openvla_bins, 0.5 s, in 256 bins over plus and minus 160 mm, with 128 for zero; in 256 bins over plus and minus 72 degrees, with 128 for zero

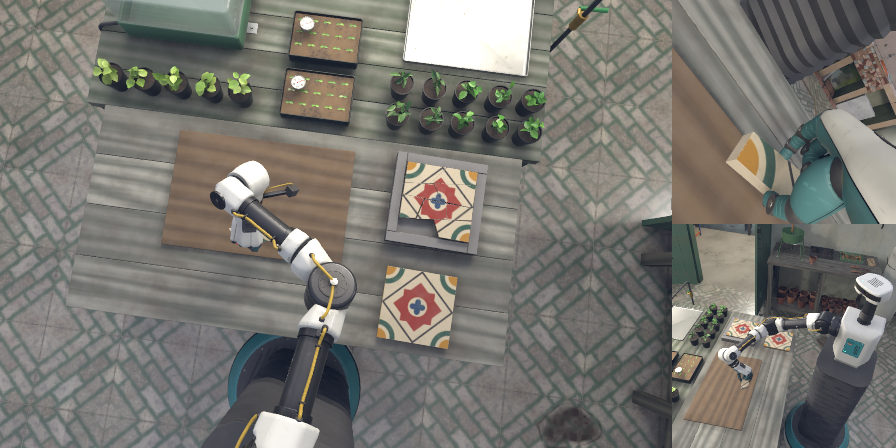R -226 31 1132, -26 14 95, 6 99 -12, 23, tips 15 20 124, 16 71 125, 6 45 62, -10 43 56, -22 41 51. Base. Camera 2042, 0 -10 -99

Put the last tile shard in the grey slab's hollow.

128 128 128 128 128 128 20 128 128 128 128 128 128 128 128 128 128 128 128 128 128 128 131 128 104
